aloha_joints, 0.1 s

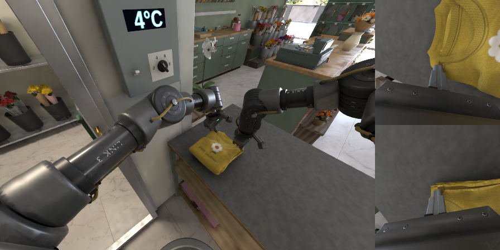R joints 105 19 -126 96 -63 1 119, 572 -221 865, 15 -14 -98, -71 67 -21, 0. L joints 94 -21 -138 36 -36 36 -143, 679 -103 866, 17 -26 -95, -69 65 -31, 0. Torso joints 698. Base. Camera 133 8 1400, 73 7 -68, 10 -100 0
[1.648, -0.370, -2.416, 0.626, -0.634, 0.622, -2.489, 0.00, 1.835, 0.323, -2.206, 1.678, -1.102, 0.011, 2.080, 0.00, 0.698, 0.000, 0.000, 0.000]

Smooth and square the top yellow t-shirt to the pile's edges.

[1.645, -0.366, -2.413, 0.636, -0.633, 0.611, -2.489, 0.00, 1.828, 0.322, -2.207, 1.675, -1.099, 0.005, 2.080, 0.01, 0.698, 0.000, 0.000, 0.000]
